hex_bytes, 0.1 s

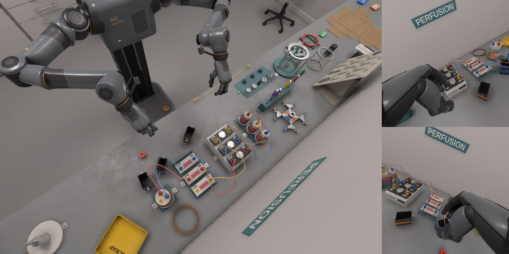R -130 703 309, 21 97 14, 57 -1 -82, 33, tips 17 22 124, 26 71 125, 6 71 125, -13 40 67. L 153 710 508, -21 97 -14, -57 -1 82, 33, tips 17 -22 123, 26 -72 125, 6 -70 124, -13 -40 66. Base. Camera 1780, 5 92 40, 100 -6 0

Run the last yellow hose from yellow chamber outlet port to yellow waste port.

800800800800800800A8E80080080080080080080080080080080080080080080080080080078B7FF8A07F680D75F7E9800883724800800800800800800
